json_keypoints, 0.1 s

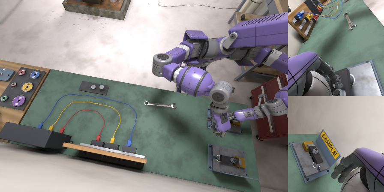R 560 -139 243, 0 0 -100, 90 43 0, 48, tips 15 15 124, 24 78 126, 6 78 125, -10 40 66. L 472 76 87, 1 0 -100, -19 98 0, 12, tips 16 -34 124, 24 -59 125, 5 -61 125, -10 -43 56. Base. Camera 694 -506 878, -40 3 -91, -2 100 4
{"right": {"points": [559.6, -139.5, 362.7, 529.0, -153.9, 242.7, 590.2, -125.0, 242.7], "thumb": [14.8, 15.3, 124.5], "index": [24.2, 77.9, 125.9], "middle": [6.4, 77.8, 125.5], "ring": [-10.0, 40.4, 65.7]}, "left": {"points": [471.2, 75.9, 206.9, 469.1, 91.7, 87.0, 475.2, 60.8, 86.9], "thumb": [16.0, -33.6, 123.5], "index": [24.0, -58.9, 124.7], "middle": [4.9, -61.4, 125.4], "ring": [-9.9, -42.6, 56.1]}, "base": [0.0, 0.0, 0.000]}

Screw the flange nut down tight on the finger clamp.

{"right": {"points": [559.9, -139.2, 362.4, 529.2, -153.7, 242.4, 590.5, -124.8, 242.4], "thumb": [14.9, 14.5, 124.5], "index": [24.6, 78.0, 125.9], "middle": [6.3, 77.7, 125.4], "ring": [-10.0, 40.4, 65.2]}, "left": {"points": [472.8, 76.8, 206.9, 475.2, 86.6, 86.9, 470.4, 67.1, 86.9], "thumb": [15.2, -57.6, 113.5], "index": [21.4, -46.7, 120.4], "middle": [5.0, -45.5, 117.7], "ring": [-9.9, -41.9, 56.7]}, "base": [0.0, -0.2, 0.000]}
